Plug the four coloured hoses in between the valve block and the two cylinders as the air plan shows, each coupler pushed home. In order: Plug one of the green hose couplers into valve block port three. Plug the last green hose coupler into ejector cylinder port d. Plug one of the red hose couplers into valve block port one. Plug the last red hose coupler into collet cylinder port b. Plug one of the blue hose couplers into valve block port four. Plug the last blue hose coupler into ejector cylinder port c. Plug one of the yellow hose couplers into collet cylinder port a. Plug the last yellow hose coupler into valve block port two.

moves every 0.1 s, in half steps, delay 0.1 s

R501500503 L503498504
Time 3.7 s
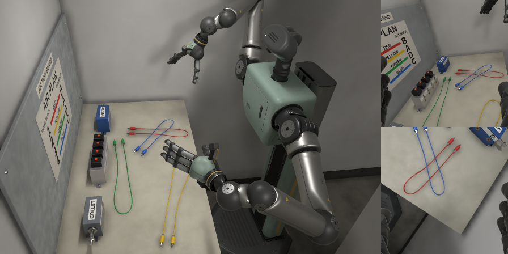C539 R502679576458591494428470562126t500425645i523574647m500574647r477574647e582610639 L507671435449509586582535545126t500576645i523426647m500426647r477426647e610702388

Ri500503499r500503499
Ri500511495r500511495
Ri500520489r500520489
R504498502i500519489r500519489
Ri500516489r500516489
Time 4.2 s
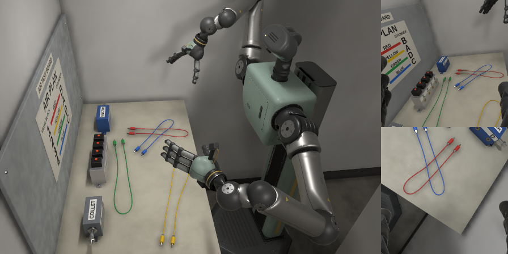C539 R502679576458591494428470562126t500425645i523588640m500574647r477588640e582610639 L507671435449509586582535545126t500576645i523426647m500426647r477426647e610702388

Ri500511491r500511491
Ri500507494r500507494
hold
L502498501
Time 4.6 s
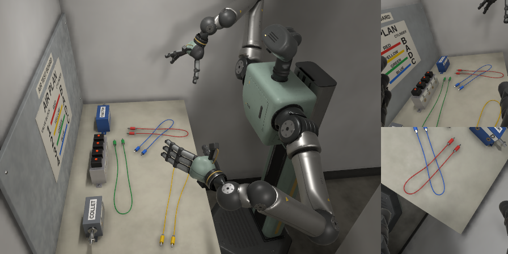C539 R502679576458591494428470562126t500424645i523601630m500574647r477601630e583610639 L507671435449509586582535545126t500576645i523426647m500426647r477426647e610702388

R503498504t500504500m500496500 L504498493
R503494504t500507500m500493500e490504506 L505498482
R501492503t500510500m500491500e487504507 L508498463
Rt500510500m500490500 L512498443
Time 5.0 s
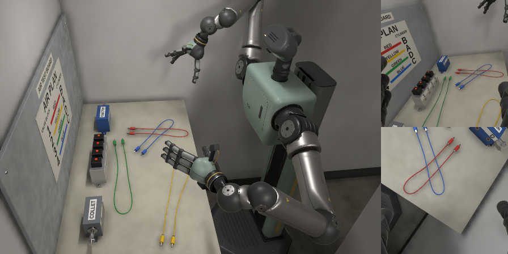C539 R502678576458590494428470562121t500430645i523602629m500568647r477602629e581610640 L507671432449509586582535545126t500576645i523426647m500426647r477426647e611700388

Rt500509500m500490500 L513498435
Rt500508499m500490499 L513498439
Rt500506499m500489499 L510498455
Rt500506500m500496500 L506498471
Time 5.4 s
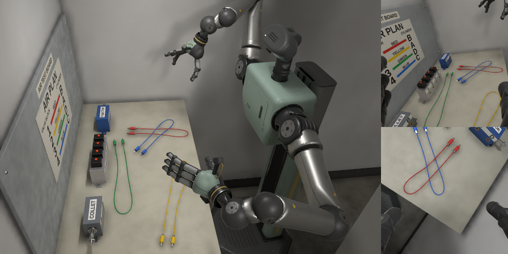C539 R502678575458591494428470562097t500441645i523602629m500555647r477602629e581610640 L509671418449509586582535545126t500576645i523426647m500426647r477426647e615691386

Rt500507500m500496500 L505498487
Rt500501500m500497500
Rt500505501i500498502m500483500r500498502
Rt500499499i500501500m500499500r500501500
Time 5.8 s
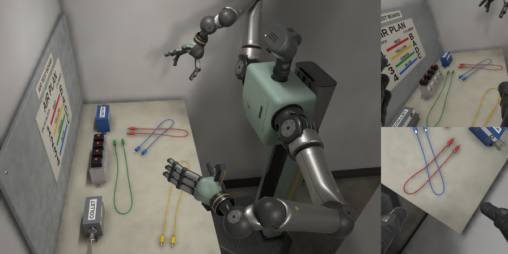C539 R502678576458591494428470562083t500445645i523602629m500546647r477602629e581610640 L510671415449509586582535545126t500576645i523426647m500426647r477426647e616689386

Rt500502499
Rt500504500m500499500
Rt500504500m500503500
R504498505 L503496506
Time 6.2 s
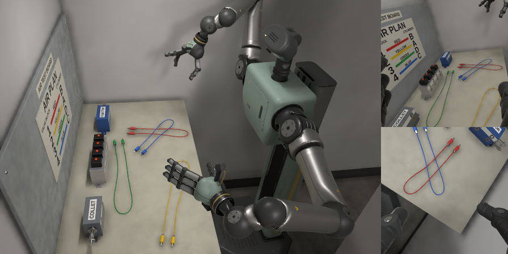C539 R502678576458591494428470562079t500448645i523601630m500545647r477601630e581610640 L510671415449509586582535545126t500576645i523426647m500426647r477426647e616689386

Rt500501500
R503500506
Ri500502498r500502498
hold
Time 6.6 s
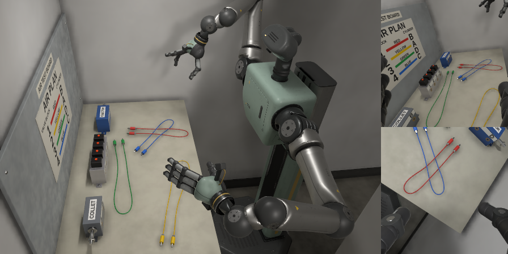C539 R502678576458591494428470562082t500449645i523601631m500548647r477601631e582611641 L510670415449509586582535545126t500576645i523426647m500426647r477426647e615690386

hold
B503505499
B510514496
B518525493
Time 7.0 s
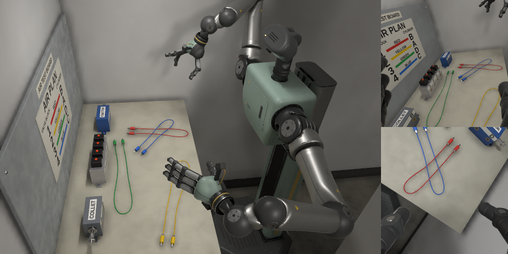C539 R502678575458590494428470563082t500449645i523601631m500548647r477601631e581611638 L509670415450510586582535544126t500576645i523426647m500426647r477426647e614690383

B525534491
B530542489
B534547487
R501498498 B536550487
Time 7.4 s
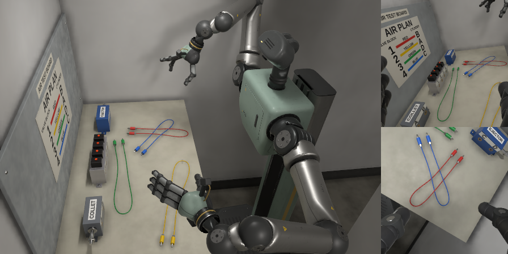C539 R494678557458591496430470565082t500449645i523601631m500548647r477601631e576611619 L496670397453509587584535542126t500576645i523426647m500426647r477426647e600690363

B536550487
B535548487
B532544488
B527537489
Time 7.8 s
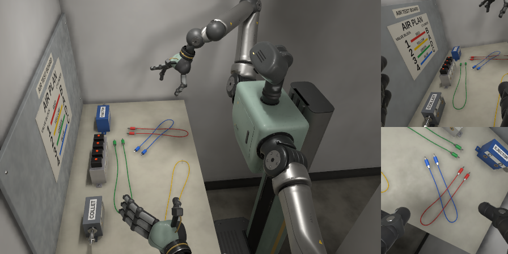C539 R485678537458591498433470568082t500449645i523601631m500548647r477601631e570611596 L481671376456509589585535538126t500576645i523426647m500426647r477426647e584690339

B522530491
B515521494
B507510498
hold
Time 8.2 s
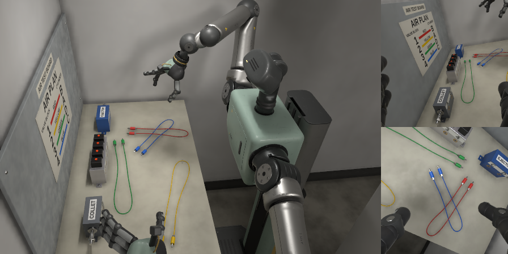C539 R481678528458591499434470569082t500449645i523601631m500548647r477601631e567611586 L473671368458509590586535537126t500576645i523426647m500426647r477426647e576690329

hold
hold
hold
hold
